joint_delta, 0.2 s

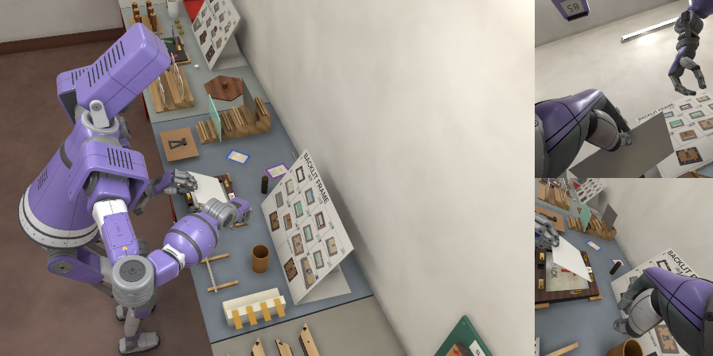R joints -8 89 25 130 90 -43 -9, 402 -251 182, 6 6 -100, 70 71 9, 16, tips 15 32 125, 21 62 126, 4 62 125, -13 63 121. L joints 33 33 -89 118 -103 -76 106, 318 -19 123, 91 -30 -30, -31 0 -95, 0, tips 15 -42 124, 20 -55 125, 5 -53 125, -13 -51 122. Torso joints 443. Base. Camera 150 -1142 1388, 25 63 -73, 95 -32 4

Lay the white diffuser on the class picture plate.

R500500500500500500500501r500499500 L502493499460484495520500t501481492i500513495m500504498r500501499 B500500500
